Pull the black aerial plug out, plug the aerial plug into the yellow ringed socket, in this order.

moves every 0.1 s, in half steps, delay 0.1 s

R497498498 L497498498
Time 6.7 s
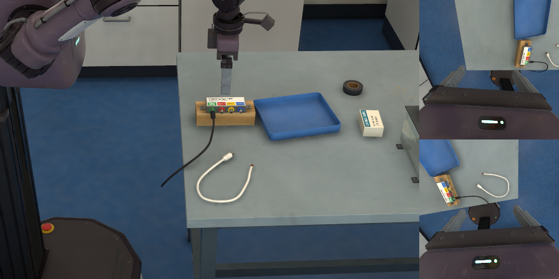C538 R512718591500600500497500400110e455638541 L522709701500600500497500400110e448637718

R497500501500498500500
R497504505501494498495
R496510511501486498500
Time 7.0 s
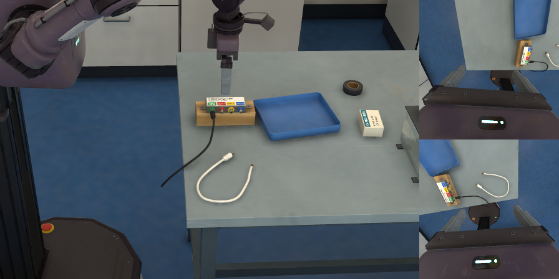C538 R512718591500600500498500400110e455638542 L522709701500600500497500400110e448637718

R493516519499478497495
R492524530499470497500
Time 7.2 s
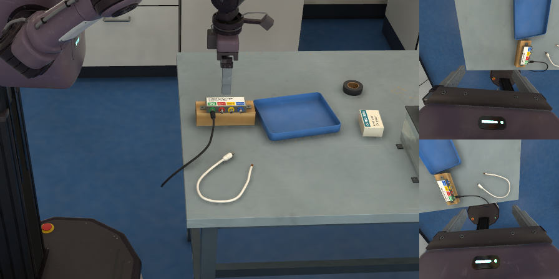C538 R512719592501600500503500400105e455638542 L522709701500600500497500400110e448637718

R490530538501462498492
R489534542500454496500
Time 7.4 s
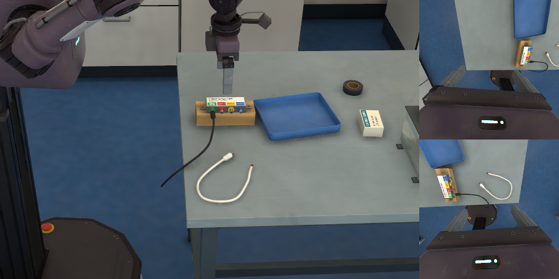C538 R512722596502600500514500401100e457639543 L522709701500600500497500400110e448637718

R489538547500448496493e516504528
R489542551500446496500e518506533
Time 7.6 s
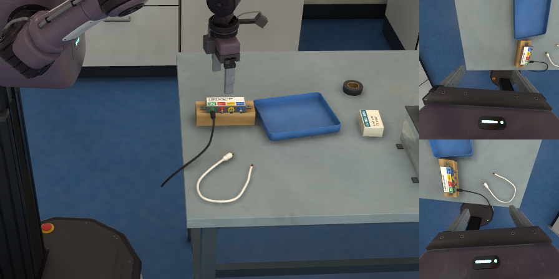C538 R511726600503600500531499405092e458640545 L522709701500600500497500400110e448637718

R489542551500448496493e519510532
R490542550501448494500e519512532
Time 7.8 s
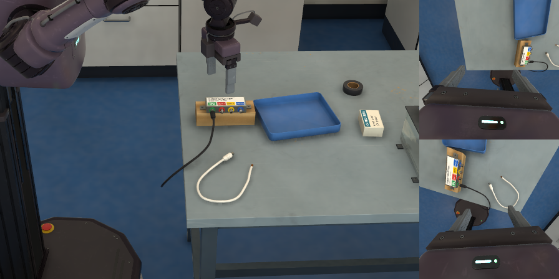C538 R510731606504600501551499414085e460640549 L522709701500600500497500400110e448637718

R490544550501446494493e519512534
R489544547500446496500e518512536
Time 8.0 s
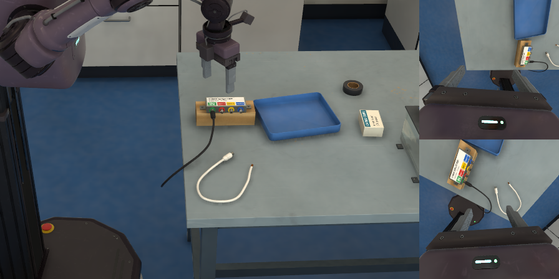C538 R509736612506600502567498426078e462641552 L522709701500600500497500400110e448637718

R489544547500446496500e517514538
R490546545502448497500e517516538
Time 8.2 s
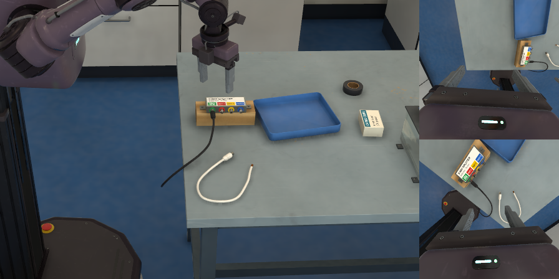C538 R508741618507600503581496441071e464642556 L522709701500600500497500400110e448637718

R490546545502448497500
R492546542500450496500
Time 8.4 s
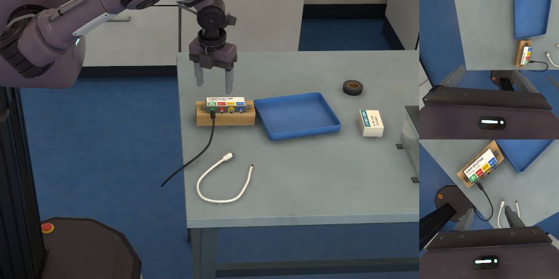C538 R507746623507600505591495459071e465644560 L522709701500600500497500400110e448637718

R493544535501452494500
R494538527502460497500
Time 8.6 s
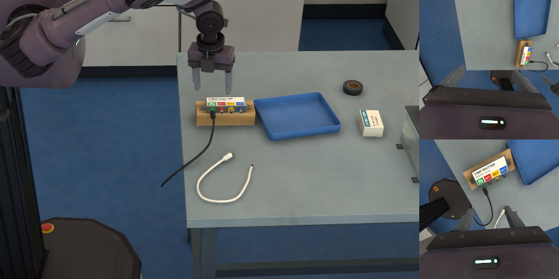C538 R506752628508600506597494478071e467646565 L522709701500600500497500400110e448637718

R496532519502468497500
R497524510499478497500
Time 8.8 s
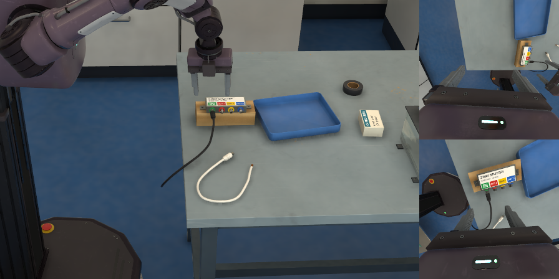C538 R506756632508599508600493494071e469648568 L522709701500600500497500400110e448637718

R498516503501486498500
R497508501501492498500
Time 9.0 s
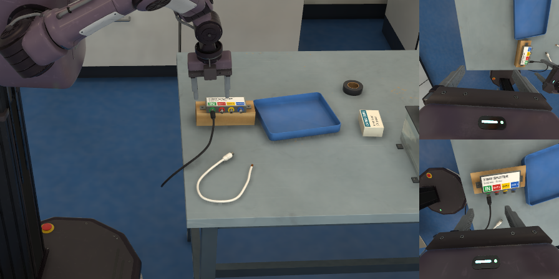C538 R506759633508599509600492504071e469649570 L522709701500600500497500400110e448637718

hold
hold
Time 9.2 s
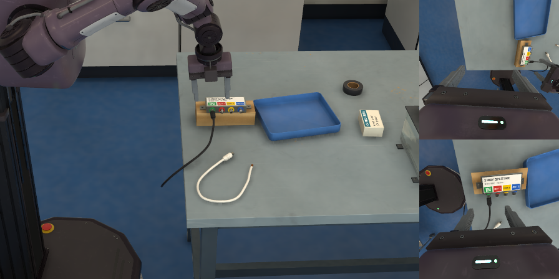C538 R506760633508599509599491507071e470650570 L522709701500600500497500400110e448637718

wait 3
R498496496
hold
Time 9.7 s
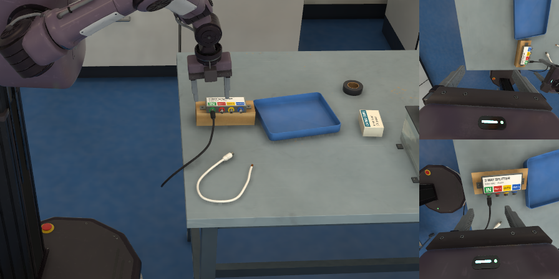C538 R506760633508599509599491507071e470650570 L522709701500600500497500400110e448637718

hold
R497500498500500500461
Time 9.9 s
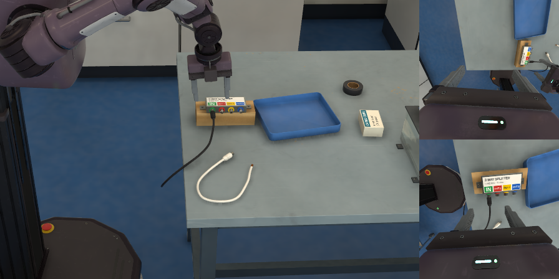C538 R506760633508599509599491507071e470649569 L522709701500600500497500400110e448637718

R498508499
R500518500e505510512
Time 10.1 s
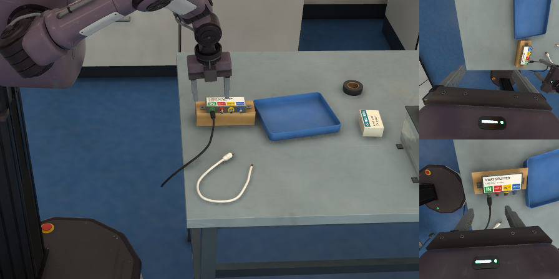C538 R505760633508599509599491507071e470649570 L522709701500600500497500400110e448637718

R500528500
R501534503
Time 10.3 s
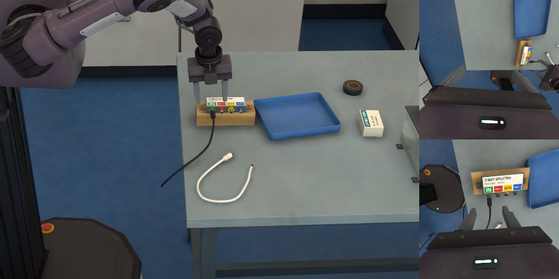C538 R506763633508599509599491507053e470650571 L522709701500600500497500400110e448637718

R502538504
R501540503
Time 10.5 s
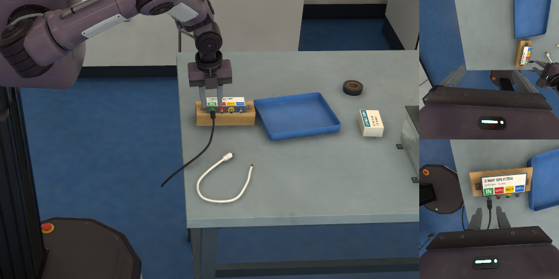C538 R506767634508599509599491507032e471653572 L522709701500600500497500400110e448637718

R501538503e520544502
R502534501
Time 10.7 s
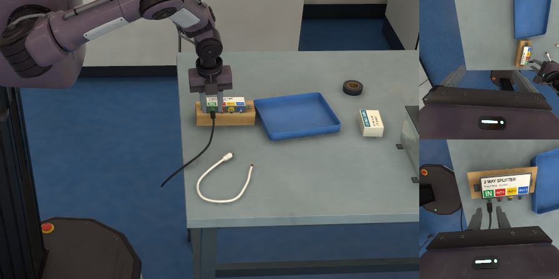C538 R506772634508599509599491507032e473656573 L522709701500600500497500400110e448637718

R501528498
R500520500e510526503
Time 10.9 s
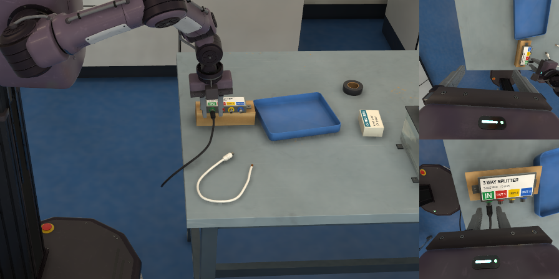C538 R507776635508599509599491507032e475661573 L522709701500600500497500400110e448637718

R497512501e509526496
R498508499e507522495
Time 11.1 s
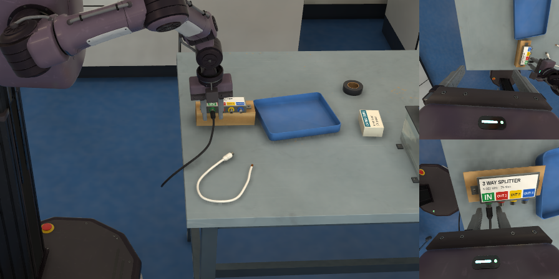C538 R507778635508599509599491507032e476663573 L522709701500600500497500400110e448637718

hold
hold
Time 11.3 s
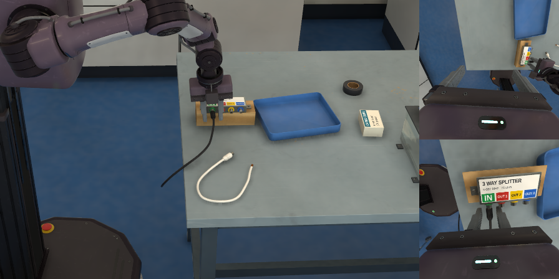C538 R507779635508599509599491507032e476665572 L522709701500600500497500400110e448637718

hold
R497498498500500500468
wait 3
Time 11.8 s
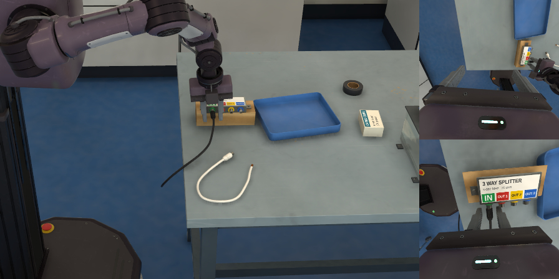C538 R507779635508599509599491507032e476665572 L522709701500600500497500400110e448637718

hold
hold
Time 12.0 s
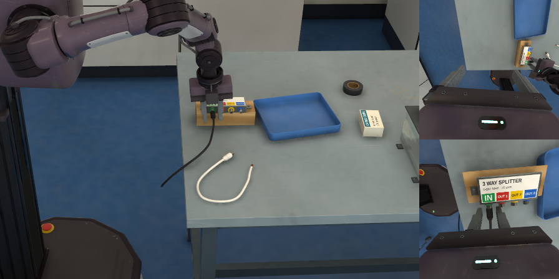C538 R507779635508599509599491507024e476665572 L522709701500600500497500400110e448637718

hold
hold
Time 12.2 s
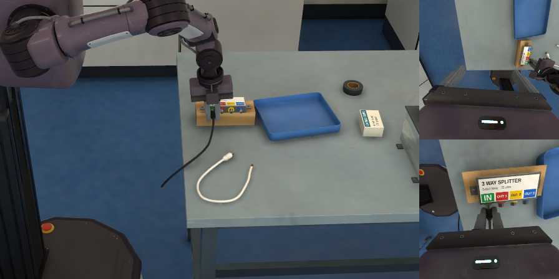C538 R507779635508599509599491507012e476665572 L522709701500600500497500400110e448637718

L497498498
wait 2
R497500494500500500500
R499500490
R500500484498502499500
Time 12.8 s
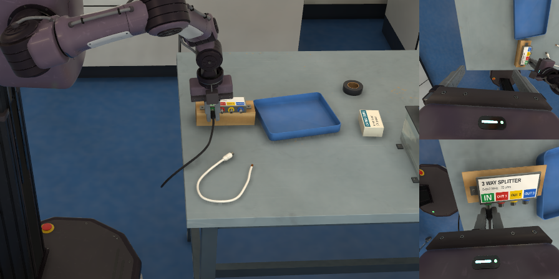C538 R507779635508599509599491507012e476665572 L522709701500600500497500400110e448637718

R500500479
R501500470
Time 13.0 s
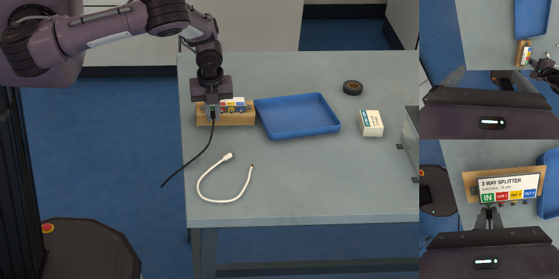C538 R507779635509599510599491507012e477665571 L522709702500600500497500400110e448637719

R499500465
R500498461497500501500
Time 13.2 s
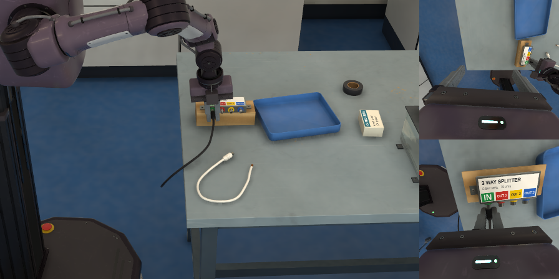C538 R507779634509599510599491507012e477665570 L522709702500600500497500400110e448637718

R499498469
R507498492 L497498501
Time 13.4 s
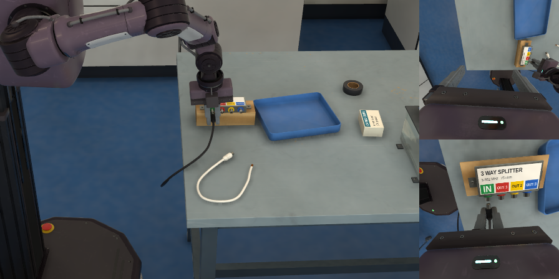C538 R507779630508599509599491506012e476665568 L522709701500600500497500400110e448637718

R517498503e504516500
R529498505e507524500 L497500505
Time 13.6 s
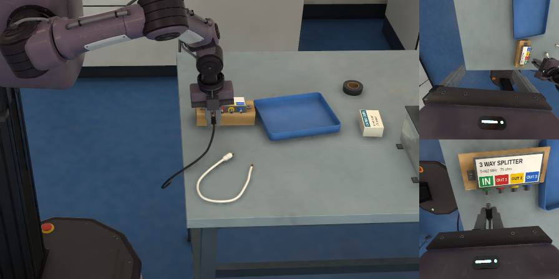C538 R508779628508599509599491507012e476665567 L522709700500600500497500400110e448637718

R537498503
R540500503
